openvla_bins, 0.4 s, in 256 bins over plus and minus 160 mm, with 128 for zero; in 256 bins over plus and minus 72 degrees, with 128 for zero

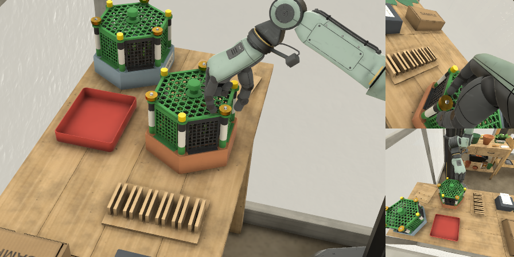R 77 -53 1340, -4 75 66, -98 8 -16, 24, tips 20 26 149, 20 86 150, 8 52 89, -13 49 80. Camera 1038, 3 -75 -67

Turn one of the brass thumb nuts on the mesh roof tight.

128 129 129 128 128 128 22 128 137 128 129 121 128 128 128 128 128 128 128
